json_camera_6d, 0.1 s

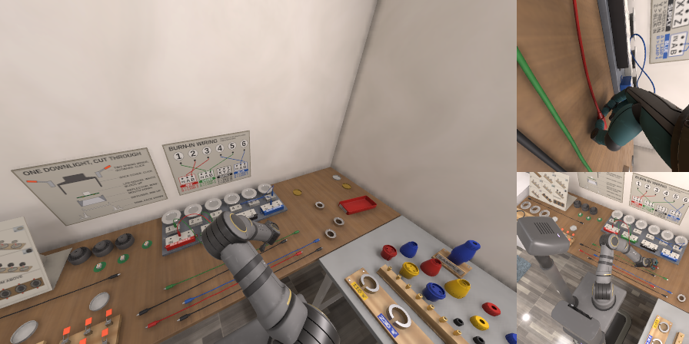R 86 305 886, 49 56 66, -41 -52 75, 2, tips 15 28 90, 16 48 90, 5 37 60. Base. Camera 756, 0 -82 -57
{"arm": {"position": [0.086, 0.305, 0.886], "rotation": [-0.764, 0.644, 0.024, -0.414, -0.519, 0.748], "gripper": 0.002, "thumb": [0.015, 0.028, 0.090], "index": [0.016, 0.048, 0.090], "middle": [0.005, 0.037, 0.060]}, "base": [0.000, 0.000, 0.000]}

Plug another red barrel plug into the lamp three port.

{"arm": {"position": [0.086, 0.303, 0.884], "rotation": [-0.763, 0.646, 0.024, -0.414, -0.517, 0.749], "gripper": 0.000, "thumb": [0.016, 0.045, 0.081], "index": [0.019, 0.033, 0.081], "middle": [0.005, 0.037, 0.057]}, "base": [0.000, 0.000, 0.000]}
